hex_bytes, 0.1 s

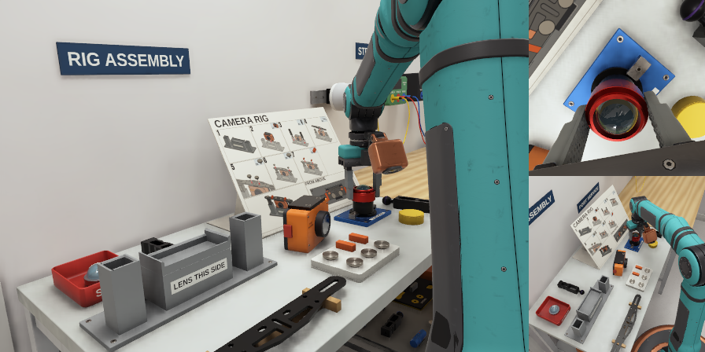R 231 260 957, 0 100 0, 99 0 15, 58. Camera 323, -1 21 98, 100 5 0

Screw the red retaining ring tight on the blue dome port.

80080080080080080090D
